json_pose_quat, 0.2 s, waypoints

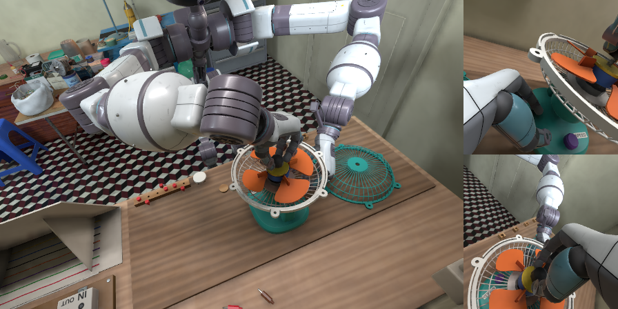R 820 -4 1032, -1 2 -100, -33 95 2, 22, tips 21 37 153, 33 79 154, 9 80 154. L 796 68 858, -9 -80 -60, -99 1 15, 18, tips 21 -30 153, 23 -84 154, 9 -54 93. Base. Camera 1143 -180 1454, -67 14 -73, 35 93 -13
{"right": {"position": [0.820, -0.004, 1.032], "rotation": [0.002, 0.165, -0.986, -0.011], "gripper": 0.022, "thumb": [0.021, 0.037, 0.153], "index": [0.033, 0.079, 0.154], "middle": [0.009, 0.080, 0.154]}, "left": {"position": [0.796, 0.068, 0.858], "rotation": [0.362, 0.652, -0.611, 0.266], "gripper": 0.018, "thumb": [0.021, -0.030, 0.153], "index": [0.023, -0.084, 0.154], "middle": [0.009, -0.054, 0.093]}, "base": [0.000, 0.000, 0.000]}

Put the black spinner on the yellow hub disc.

{"right": {"position": [0.822, -0.004, 1.029], "rotation": [0.003, 0.165, -0.986, -0.010], "gripper": 0.007, "thumb": [0.022, 0.049, 0.150], "index": [0.032, 0.073, 0.153], "middle": [0.008, 0.074, 0.153]}, "left": {"position": [0.796, 0.070, 0.846], "rotation": [0.365, 0.659, -0.607, 0.254], "gripper": 0.026, "thumb": [0.022, -0.030, 0.153], "index": [0.017, -0.101, 0.156], "middle": [0.008, -0.054, 0.092]}}
